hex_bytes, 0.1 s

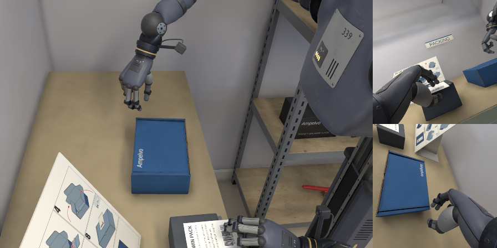R -85 597 837, 8 99 11, -53 14 -84, 30, tips 15 24 124, 24 69 125, 6 69 125, -10 40 67, -21 39 60. L 155 643 432, -80 53 29, 57 82 8, 25, tips 15 -27 124, 24 -67 126, 6 -67 125, -10 -40 66, -21 -39 60. Base. Camera 723, 5 63 78, 100 -8 0

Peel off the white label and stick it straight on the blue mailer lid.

800800800800800800B02800800800800800800800800800800800800800800800800800800800800800CC17FF7B87FA8008437FD8008357FF800800800800800800800800800
